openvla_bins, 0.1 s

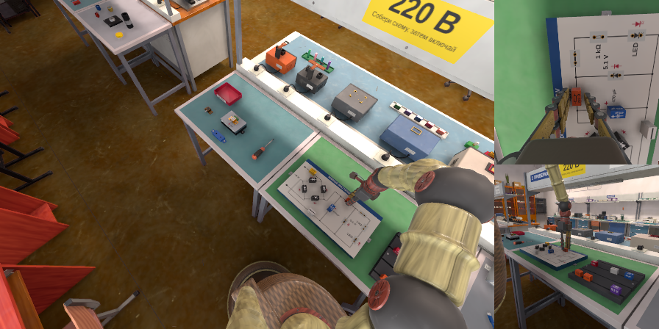R 513 175 1020, 0 46 89, -72 62 -32, 32. Base. Camera 1054, 0 -45 -89

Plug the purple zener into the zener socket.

131 130 117 128 128 128 78 128 128 128
